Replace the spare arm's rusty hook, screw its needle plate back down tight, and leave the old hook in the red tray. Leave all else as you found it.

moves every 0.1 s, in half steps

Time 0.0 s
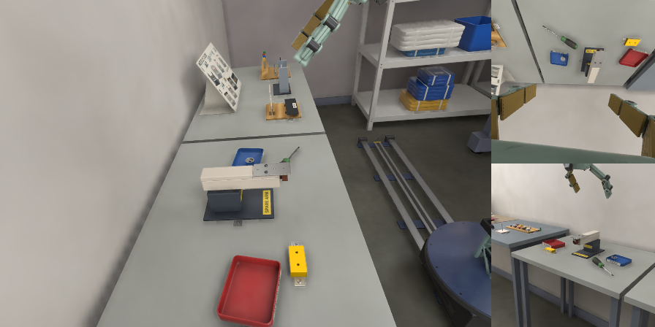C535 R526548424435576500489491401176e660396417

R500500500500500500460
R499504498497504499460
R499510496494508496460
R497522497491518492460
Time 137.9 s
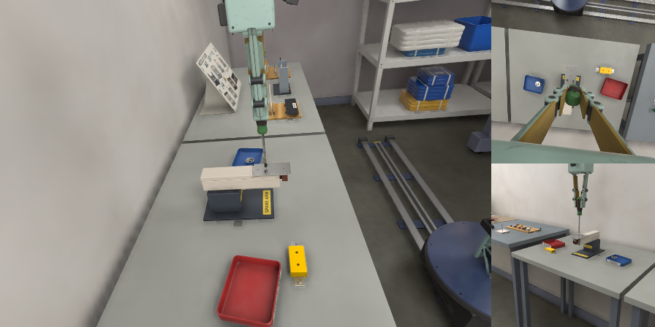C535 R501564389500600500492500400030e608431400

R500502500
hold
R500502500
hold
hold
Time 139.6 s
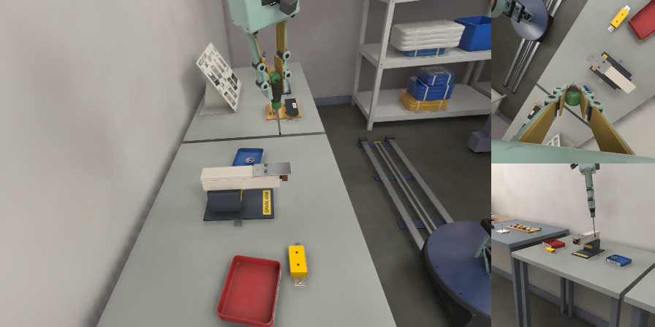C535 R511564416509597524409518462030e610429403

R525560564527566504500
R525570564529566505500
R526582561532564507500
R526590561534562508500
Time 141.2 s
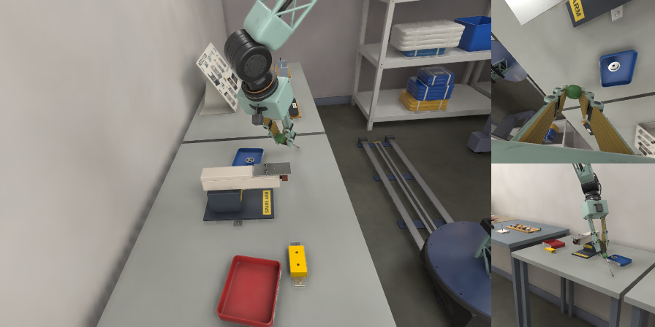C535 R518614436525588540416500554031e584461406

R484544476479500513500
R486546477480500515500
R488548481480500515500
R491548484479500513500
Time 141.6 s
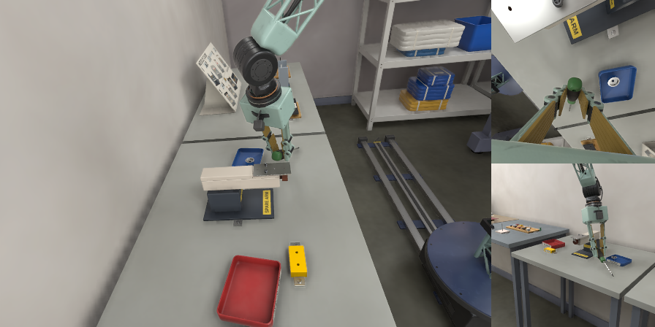C535 R514625431516595527416499554031e584461409

R492548488479500513500
R495546491480500511500
R496540495482500510500
R497534497486500509500
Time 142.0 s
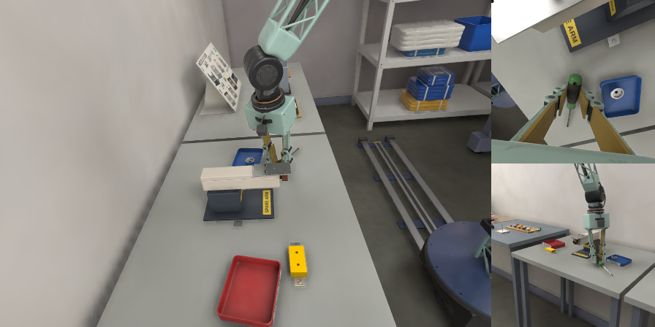C535 R513634429510598515416500554031e583463414

R500522500492500507500
R500508500495500504500
hold
hold
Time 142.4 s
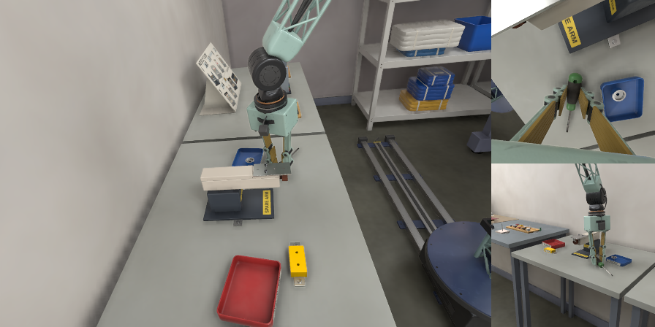C535 R513636429508599512416500554031e583462416

R500500500500500500519
hold
hold
hold
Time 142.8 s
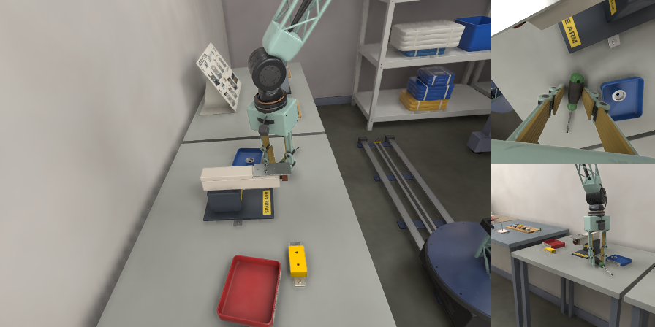C535 R513636429508599513416500554050e583462416

hold
hold
hold
R500490500
R500478500
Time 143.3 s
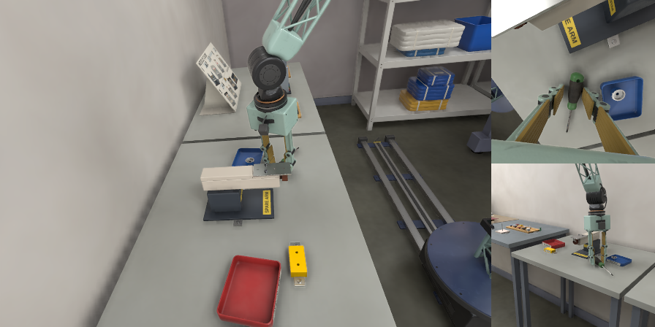C535 R513636429508599513416500554050e583462416

R500456500
R499436498
R498416494500498500500
R496406487497496499500
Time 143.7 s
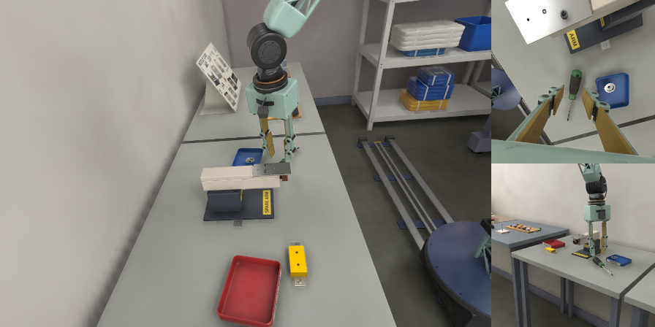C535 R513623428507599513415499553050e589454415

R490402470496490501500
R485406452496482501469
R480420433494476502500
R472434419492472502500
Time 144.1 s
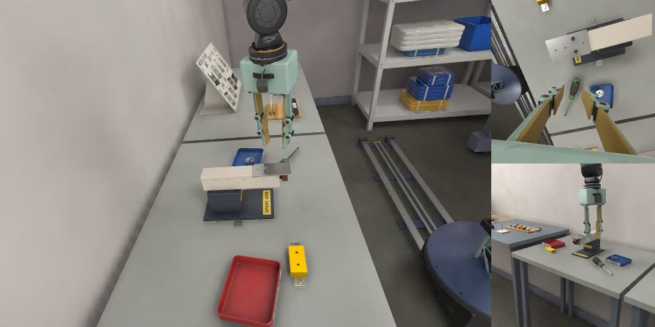C535 R509601417503599510408499540044e597442411

R471450409490468503500
R467468404489466504500
R469488405488464502500
R471504409490466501500
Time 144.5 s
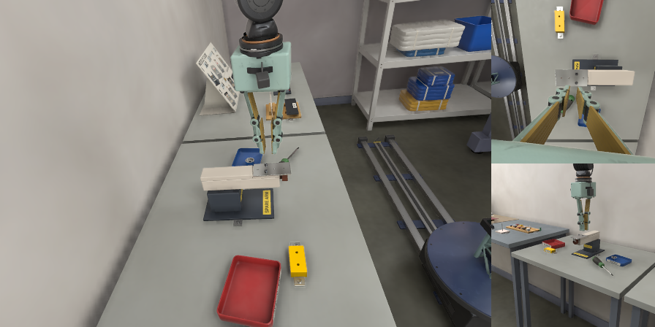C535 R503595396500600504401500516019e599441402

R478522431492476501500
R485530459492486501500
R492522482
R498508494496498501500
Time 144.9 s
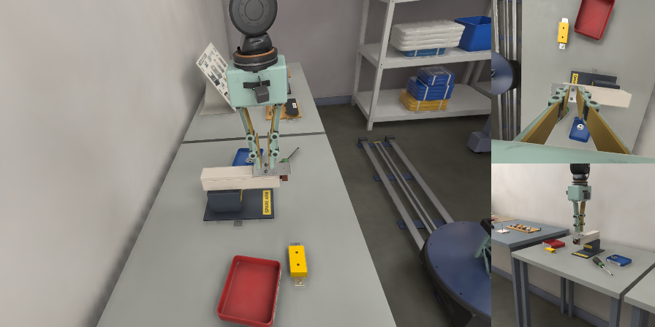C535 R500599388500600501400500506019e595446398

hold
hold
hold
hold
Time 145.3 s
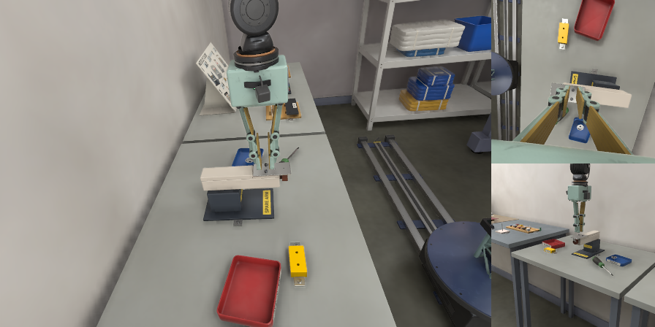C535 R501600388500600500400500506019e595445398

R500506500
R500512500
R500518500
R500520500
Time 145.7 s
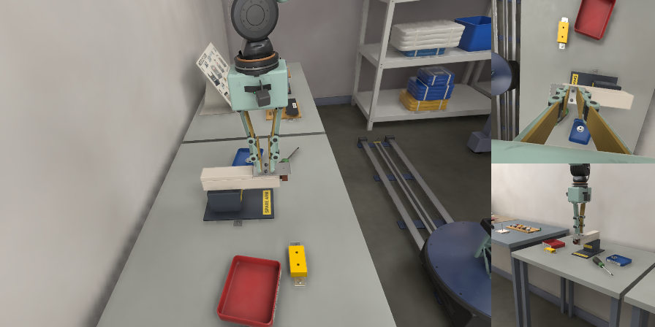C535 R501602388500600500400500506019e595446398

R500518500
R500512500
R500506500
hold
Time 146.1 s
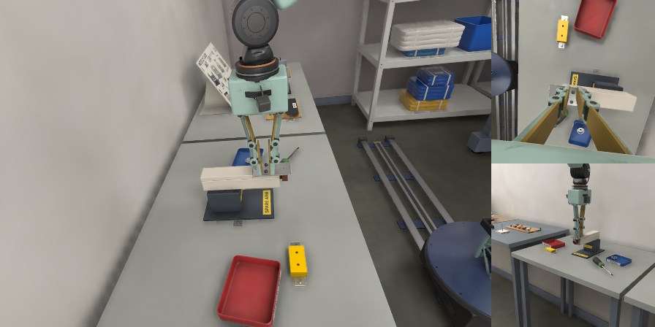C535 R501605388500600500400500506019e593448398

hold
R500498500500500500488
hold
hold
hold
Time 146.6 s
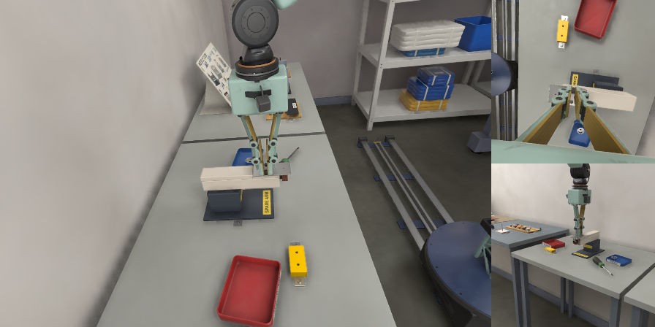C535 R501605388500600500400500506008e594448398

hold
hold
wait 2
R500496500
R500490500
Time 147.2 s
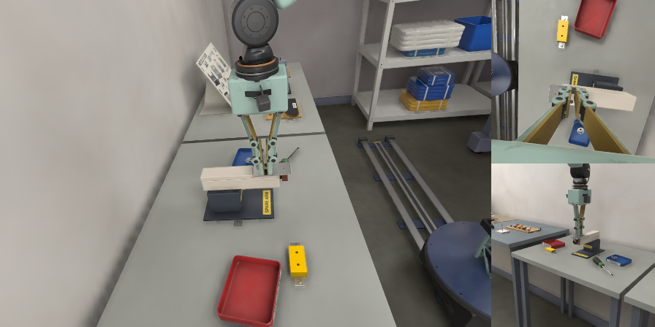C535 R501604388500600500400500506007e594448398

R500478500
R501474491
R509492463
R518520431
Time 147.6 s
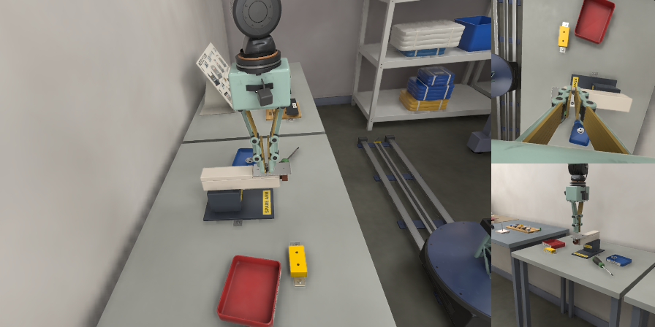C535 R502601383500600500400500506007e596445397

R521542409
R525550402
R524552400499500498500
R524550398
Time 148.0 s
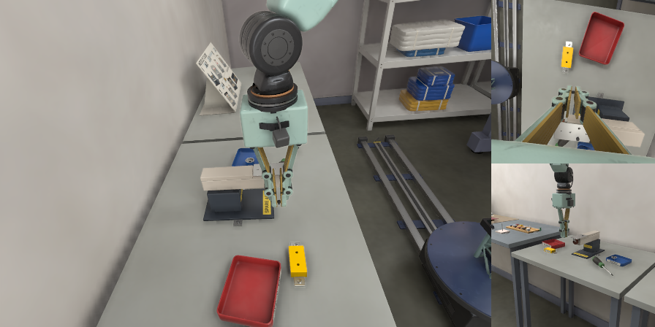C535 R507612362501600501400501506007e594450384

R524550400
R524550400
R522548405
R521548415497500503500
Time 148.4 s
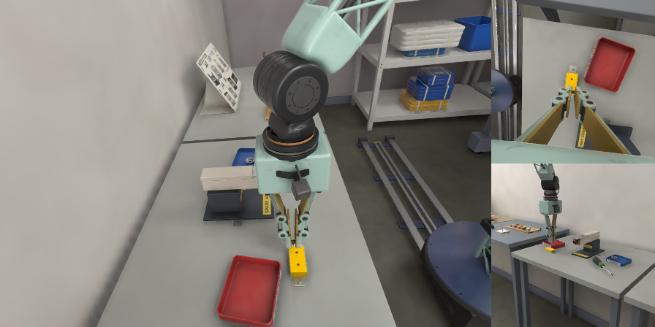C535 R512623341501600501400501506007e593456370

R513538450
R505524484
R499514503
hold
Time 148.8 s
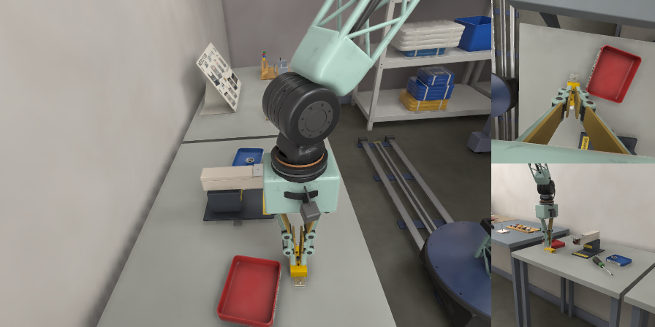C535 R513627337500600500400500506007e593460365

hold
R500498500
R500500500
R500506500
R502512499
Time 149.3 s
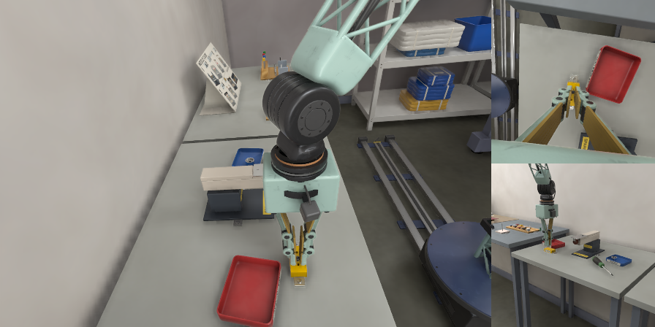C535 R513627337500600500400500506007e592460365

R501516497
R501514497
R500512500500498500500
R500510500
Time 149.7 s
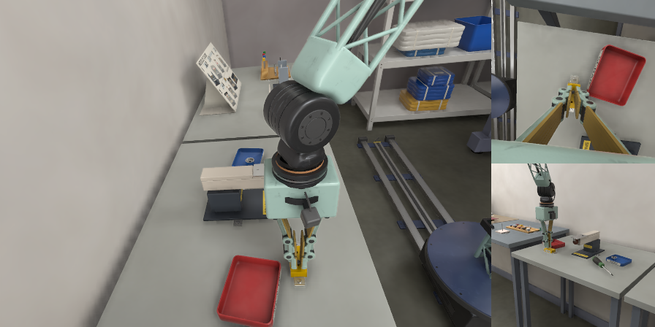C535 R514631337500600500400500506007e591462365

R498508501500500500500
R500508500
hold
hold
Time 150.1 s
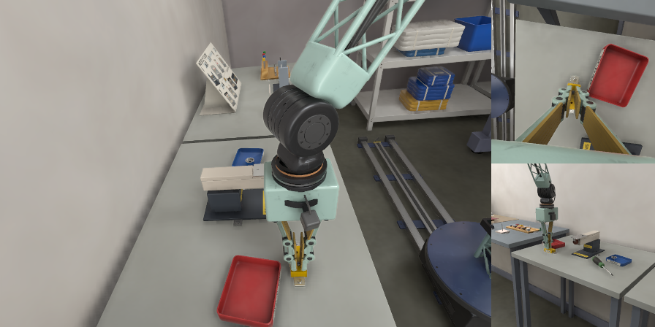C535 R514632337500600500400500506007e591463365

R500500500
hold
R500500500500500500511
R500500500
hold
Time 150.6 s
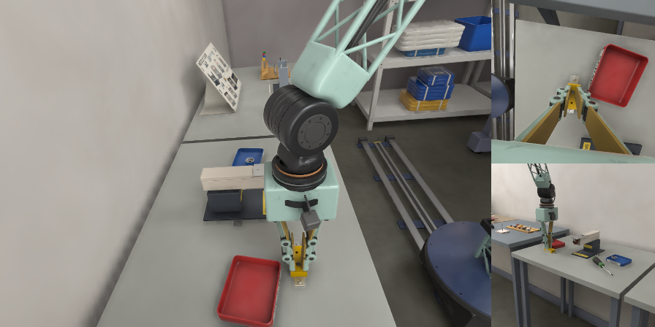C535 R514632337500600500400500506019e591462365

hold
R500500500
R500490500
R500474500
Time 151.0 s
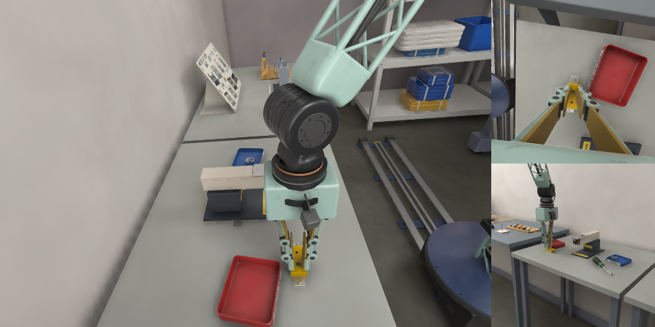C535 R514632337500600500400500506019e591462365

R499450504
R496430514
R491422538
R485424564
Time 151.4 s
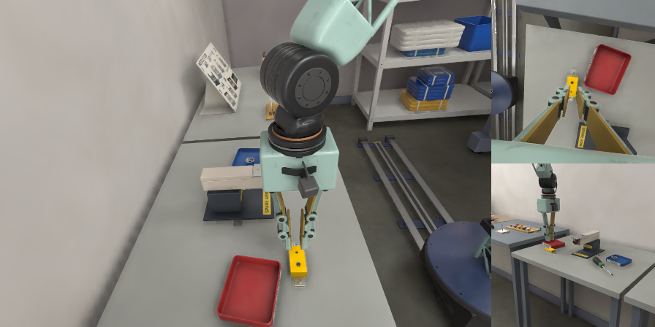C535 R512616342499600500400499506019e596453369

R483432585500500500500
R480436595
R479448599
R479458597
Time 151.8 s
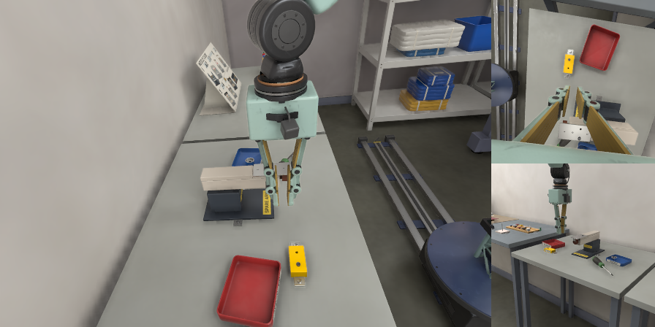C535 R508604363499600499400499506019e599445382

R479468597
R479474597
R479484597
R480492595
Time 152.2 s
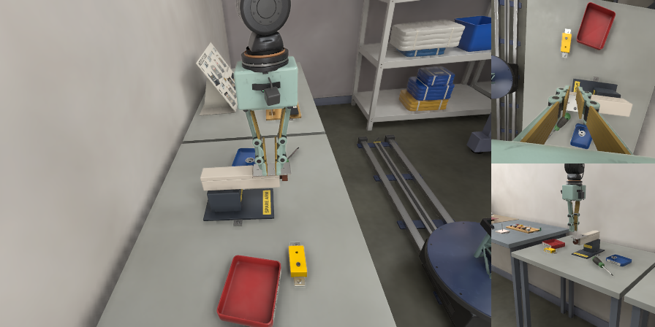C535 R503599383499600499400499506019e598443395

R483504585
R487512569503500497500
R491520538
R496524514
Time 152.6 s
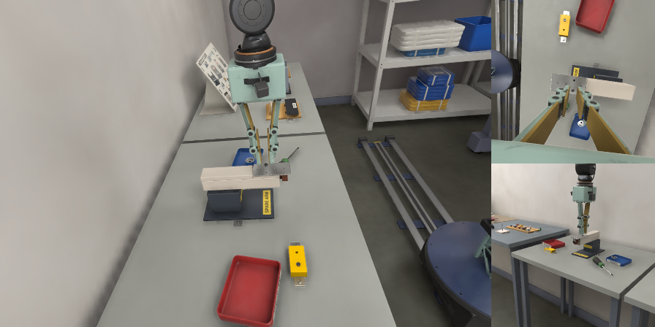C535 R501601395501600499400501506019e595446403

R502524499
R501518497503500501488
R499510498
hold
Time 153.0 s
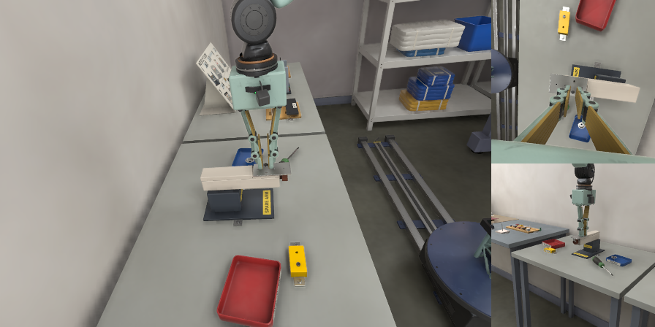C535 R501605395501600500400501506009e593448402

R500500500
hold
hold
hold
hold
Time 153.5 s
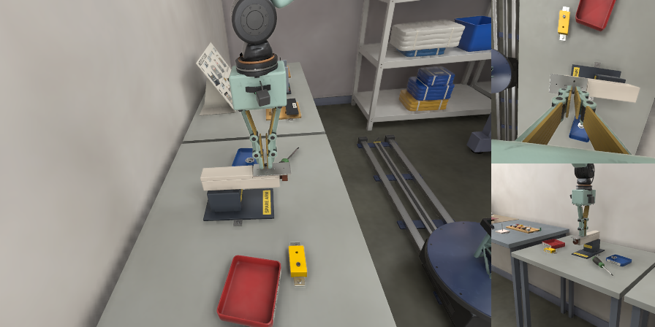C535 R501605395500600500400500506007e593447402

R500496500
R500488500
R501476497
R503470491
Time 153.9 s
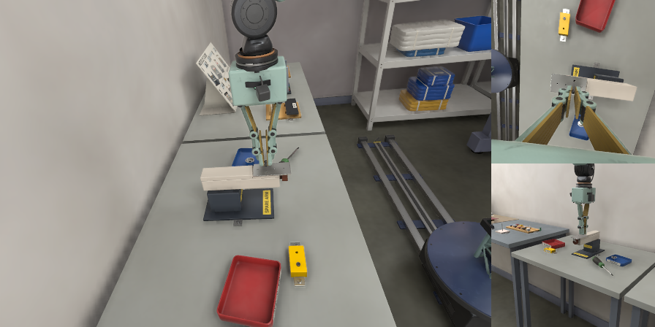C535 R501601395500600500400500506007e595446402

R509476462
R516490432499500503500
R522508411
R524520404
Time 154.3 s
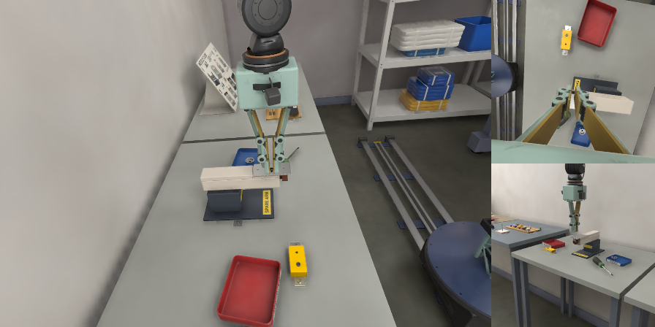C535 R505600380499600500400499506007e598443395

R525538402
R525548402
R523560402
R523572402
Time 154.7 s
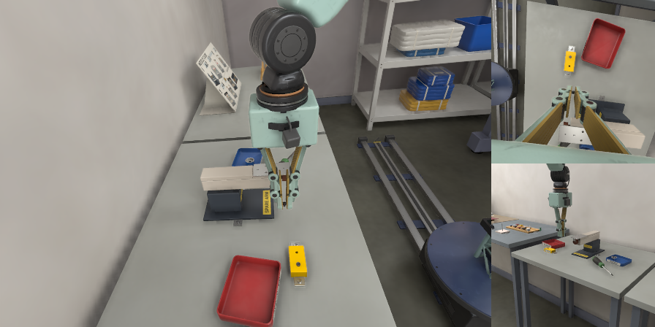C535 R509609362499600500400499506007e597447382

R525584408499500498500
R522582417
R513562450497500499500
R505536484
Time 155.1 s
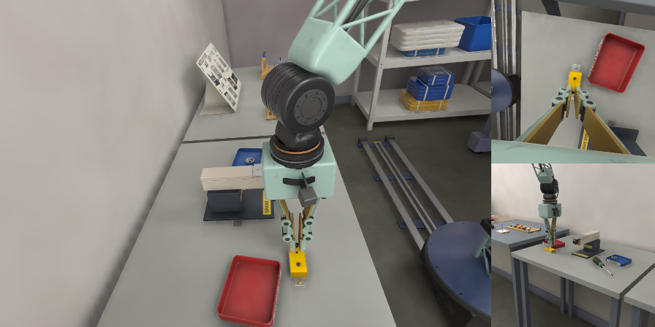C535 R514627345501600501400501506007e593457369

R498512501
hold
hold
hold
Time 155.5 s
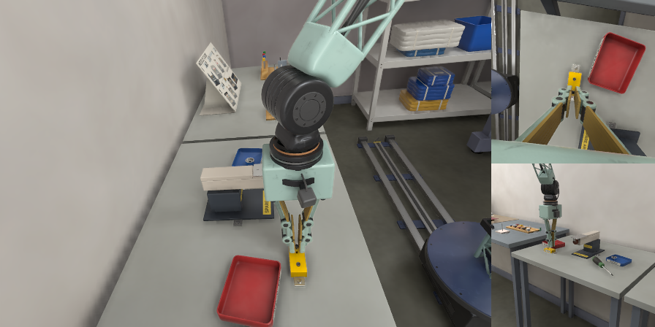C535 R514627345500600500400500506007e592458370

R501506502
R501512502
R500516500
R500516500
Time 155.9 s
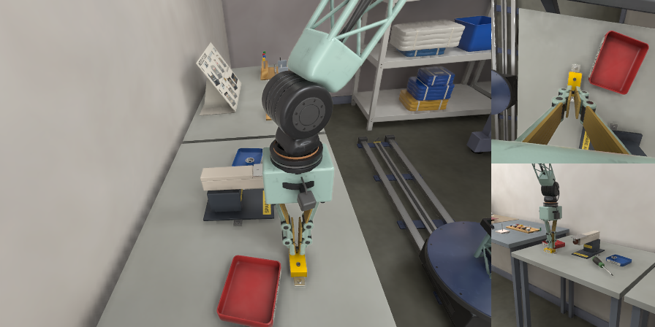C535 R514630345501600500400501506007e591459370

R500512500
R500510500
R500506500
R500506500
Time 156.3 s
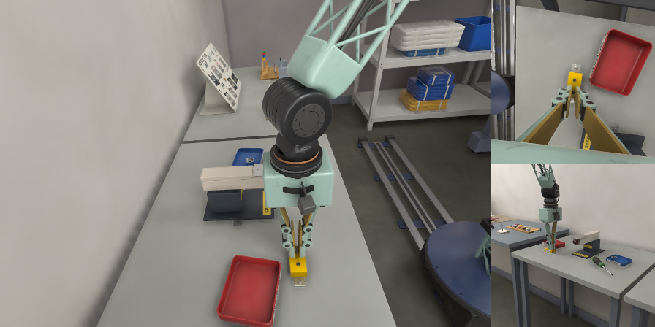C535 R514632345500600500400500506007e590461370

R500504500
hold
hold
hold
R500500500500500500511
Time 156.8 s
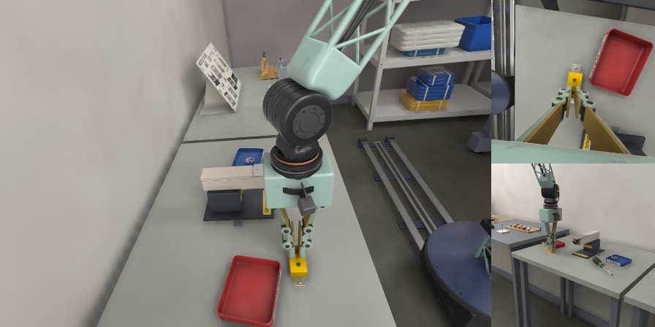C535 R514632345500600500400500506007e590461369

hold
hold
hold
R502494499
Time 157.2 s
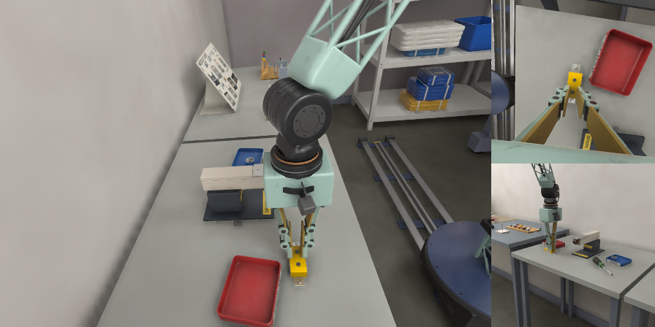C535 R514632345500600500400500506018e590461369

R502482499
R501460502498502501500
R498438507496506501500
R497424522489520504500
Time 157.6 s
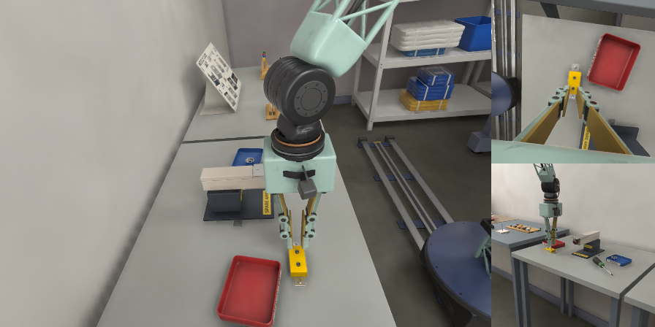C535 R514622346499600498400499510019e593455371

R494422540477538507500
R493430557470554512540
R492436566467564515540
R490444568471568514540
